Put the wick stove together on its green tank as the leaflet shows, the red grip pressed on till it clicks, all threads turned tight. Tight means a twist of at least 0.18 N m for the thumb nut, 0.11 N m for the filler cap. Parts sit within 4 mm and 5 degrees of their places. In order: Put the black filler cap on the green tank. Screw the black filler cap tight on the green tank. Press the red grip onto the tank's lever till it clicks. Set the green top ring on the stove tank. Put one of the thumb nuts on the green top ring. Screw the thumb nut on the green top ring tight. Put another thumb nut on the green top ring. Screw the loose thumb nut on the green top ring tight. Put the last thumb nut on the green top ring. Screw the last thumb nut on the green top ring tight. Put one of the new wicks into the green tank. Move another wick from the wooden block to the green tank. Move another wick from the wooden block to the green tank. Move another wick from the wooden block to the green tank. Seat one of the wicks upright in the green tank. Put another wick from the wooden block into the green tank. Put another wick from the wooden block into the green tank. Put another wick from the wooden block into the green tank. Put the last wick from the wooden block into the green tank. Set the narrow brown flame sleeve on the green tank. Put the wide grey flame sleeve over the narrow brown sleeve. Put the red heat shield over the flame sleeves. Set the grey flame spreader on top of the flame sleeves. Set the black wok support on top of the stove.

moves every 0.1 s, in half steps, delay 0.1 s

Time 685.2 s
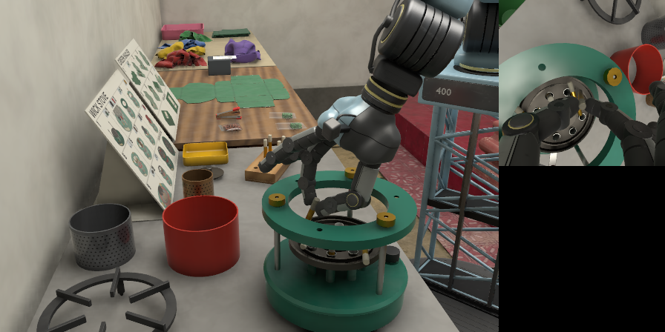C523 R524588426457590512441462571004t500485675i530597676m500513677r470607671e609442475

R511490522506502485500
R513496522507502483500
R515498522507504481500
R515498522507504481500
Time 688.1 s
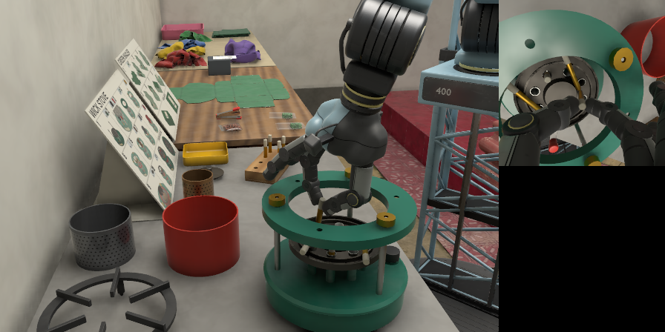C523 R527591431478595523436468570004t500485675i530597676m500513677r470607671e597445478

hold
R498500498
R497500493
R497500491498502502500
R497500491
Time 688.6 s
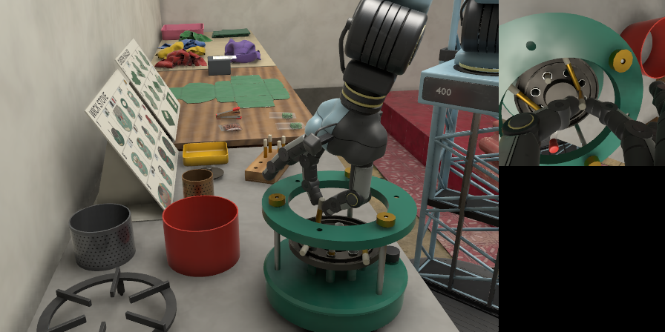C523 R526591430478595523436468570004t500485675i530597676m500513677r470607671e597445477

R497498493
R497500493
R497500493
R497500491
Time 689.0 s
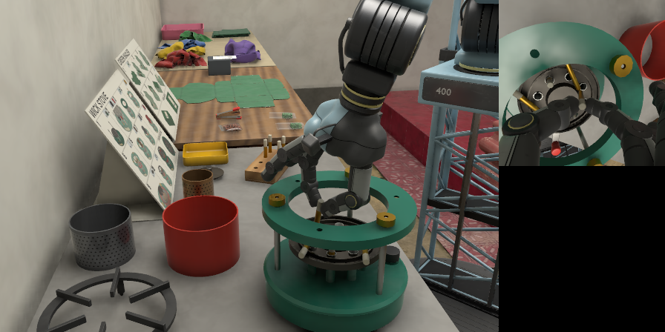C523 R526591429478595522437469571004t500485675i530597676m500513677r470607671e597445477

R495500491
R495500491
R497500493
R499500494
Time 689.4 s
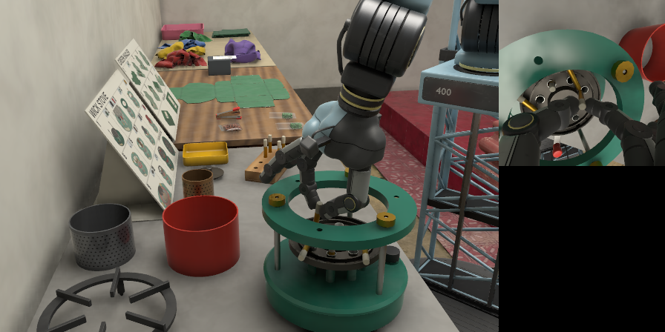C523 R525591427478595522437469571004t500485675i530597676m500513677r470607671e597446476

R499500496
hold
hold
hold
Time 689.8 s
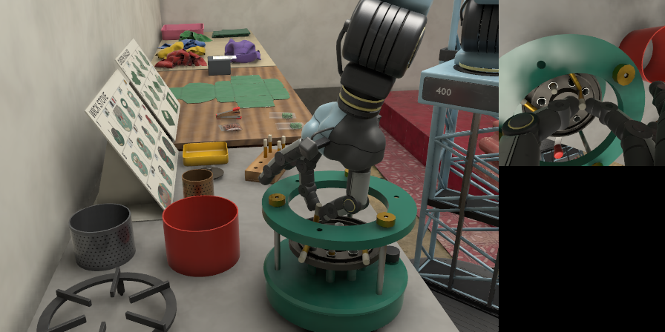C523 R525591426478595522437469571004t500485675i530597676m500513677r470607671e597447475

hold
R498498498
R499498496500498500500
R499498494
R499498496
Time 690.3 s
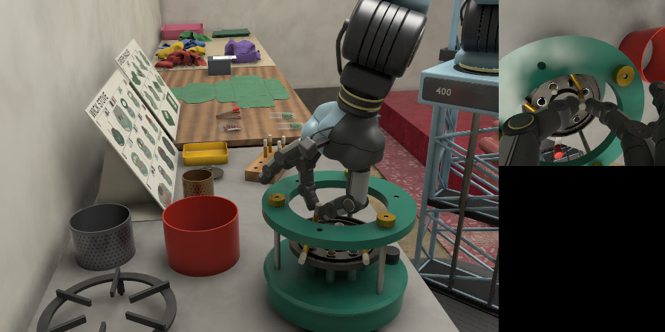C523 R524591426478595522437469571004t500485675i530597676m500513677r470607671e596447475

R498496498
R500494502e495496509
R502492502
R501490504
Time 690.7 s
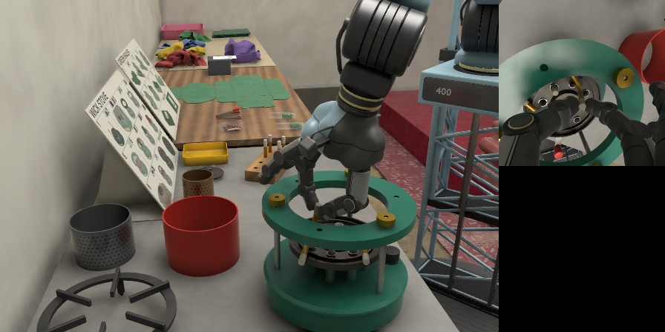C523 R524590425478595522436469570004t500485675i530597676m500513677r470607671e596447476

R501486504
R501482504
R503476505496500499500
R508472503494496497500
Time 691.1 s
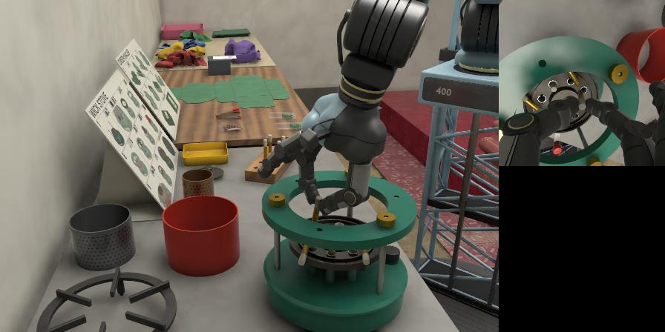C523 R525588426478595522436469570004t500485675i530597676m500513677r470607671e597445478

R507476505495486495500
R505484507495476491500
R503488507496460487500
R505484507494448485500
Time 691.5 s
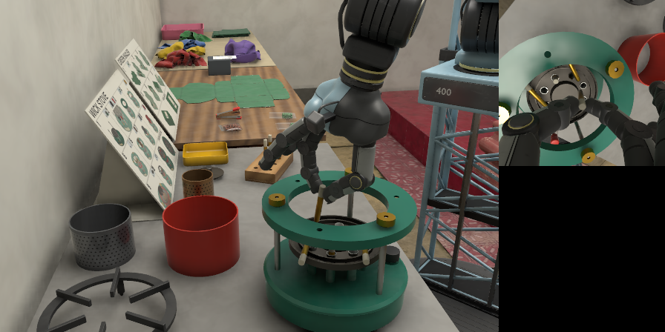C523 R526583426479596517429473565004t500485675i530597676m500513677r470607671e597441484

R507486507492440485500
R507486505490438484500
R507492505490436484500
R505492505490436484500
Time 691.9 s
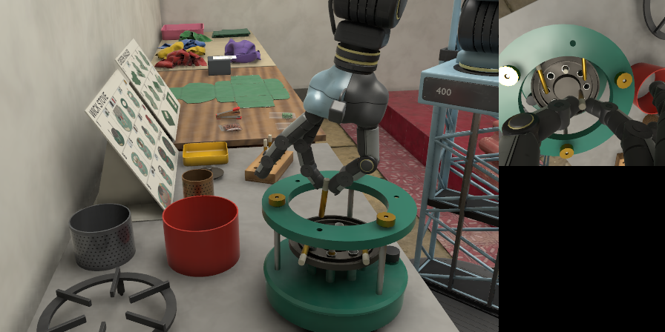C523 R527580427485599505407484532004t500485675i530597676m500513677r470607671e592437495

R505496505492434487500e453498558
R506498503492434489500
R506500501491434491500
R506500501491434491500
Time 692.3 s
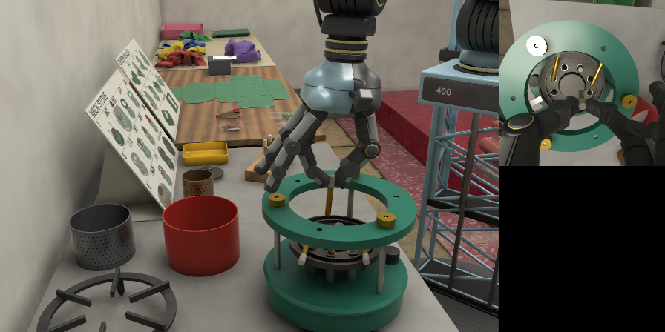C523 R529579428494600494401494487004t500485675i530597676m500513677r470607671e583436506

R506502501493434491500
R504500501493434493500e449520541
R504500499495434493500
R504500499495434495500
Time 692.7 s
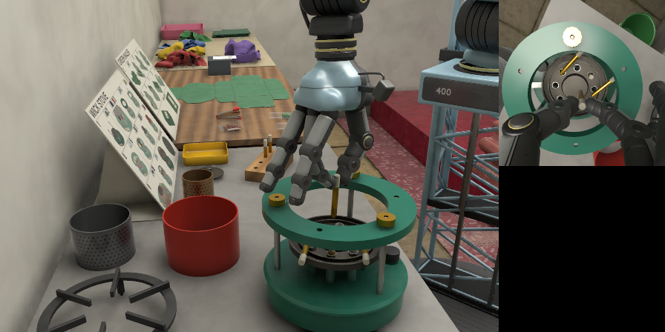C523 R530579428504599489418497443004t500485675i530597676m500513677r470607671e574438514

R507502497495434495500
R507502495494434497500
R505502495496434497500
R505500495497434495500e453534517
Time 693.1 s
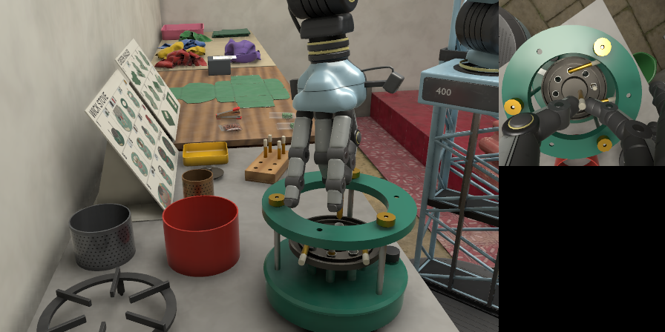C523 R532579427512599489453496412004t500485675i530597676m500513677r470607671e566443519

R503500494495434493500
R503502496495434493500
R503502494495436495500
R505502493493436495500
